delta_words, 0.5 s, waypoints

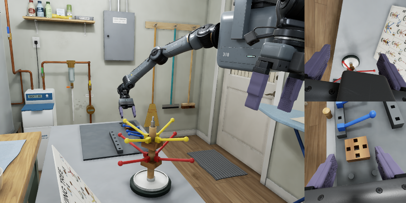R -140 463 1438, 25 68 -69, -94 0 -33, 74. L 257 117 476, -15 99 1, -90 -13 -41, 94. Base. Camera 550, 1 24 97, 100 -4 0

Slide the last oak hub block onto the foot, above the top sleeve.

R right 14 down 50 near 46 tipaway 0 L right 0 B500500500
